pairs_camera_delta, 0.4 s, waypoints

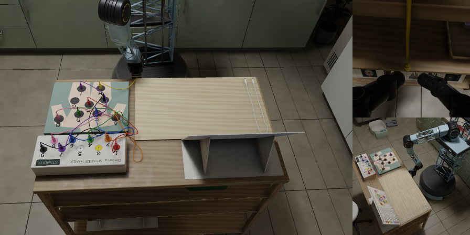R -229 -55 1863, 1 98 22, -100 3 -9, 19, tips 0 -22 176, 30 122 159, 0 20 178, -30 125 157. Base. Camera 1970, 6 -60 -80

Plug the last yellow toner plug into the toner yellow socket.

position x=-4 y=+5 z=-3 rotation rx=-2.2 ry=+0.0 rz=-0.2 grip=+1 thumb thumb_x=+0 thumb_y=+0 thumb_z=+0 index index_x=+0 index_y=+3 index_z=-3 middle middle_x=+0 middle_y=+1 middle_z=+0 ring ring_x=+0 ring_y=+0 ring_z=+0 | base forward=+0 left=+0 turn_left=+0.0
